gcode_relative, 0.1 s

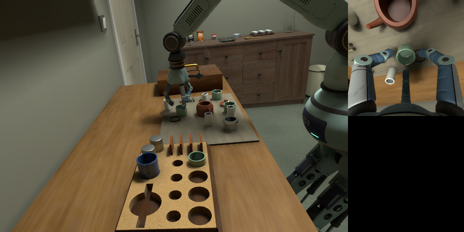R 521 -161 67, 0 0 -100, 72 69 0, 62, tips 0 -39 146, 34 19 146, -34 19 146. Base. Camera 520 782 437, 3 -91 -41, -99 1 -11

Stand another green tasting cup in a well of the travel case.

G91 G1 X0.1 Y0.0 Z-4.8 A0.0 B0.0 C0.0 S59.7
M100 (thumb) 0.0 2.6 0.0
M100 (index) -2.6 -1.5 0.0
M100 (middle) 2.6 -1.5 0.0
